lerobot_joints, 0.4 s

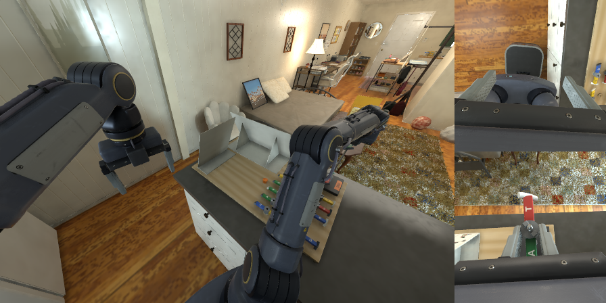R joints 48 22 -56 58 35 50 -22, 153 -852 303, 13 -63 -77, -98 -21 0, 27. L joints -50 31 0 58 -13 106 48, 374 -52 407, 0 0 -100, 0 -100 0, 110. Torso joints 585. Base. Camera 40 -55 700, 62 -47 -62, -60 -80 0
{"right_j1.pos": 47.6, "right_j2.pos": 22.5, "right_j3.pos": -55.7, "right_j4.pos": 57.8, "right_j5.pos": 35.0, "right_j6.pos": 50.0, "right_j7.pos": -21.9, "right_grip.pos": 24, "left_j1.pos": -50.2, "left_j2.pos": 31.4, "left_j3.pos": 0.0, "left_j4.pos": 57.5, "left_j5.pos": -13.2, "left_j6.pos": 106.3, "left_j7.pos": 48.1, "left_grip.pos": 100, "t1.pos": 584.5, "forward.pos": 0.0, "left.pos": 0.0, "turn_left.pos": 0.0}

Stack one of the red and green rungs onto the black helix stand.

{"right_j1.pos": 61.5, "right_j2.pos": 24.5, "right_j3.pos": -40.4, "right_j4.pos": 65.1, "right_j5.pos": 49.4, "right_j6.pos": 45.6, "right_j7.pos": -51.2, "right_grip.pos": 0, "left_j1.pos": -50.2, "left_j2.pos": 31.5, "left_j3.pos": 0.0, "left_j4.pos": 57.5, "left_j5.pos": -13.2, "left_j6.pos": 106.3, "left_j7.pos": 48.1, "left_grip.pos": 100, "t1.pos": 584.6, "forward.pos": 0.0, "left.pos": 0.0, "turn_left.pos": 0.0}
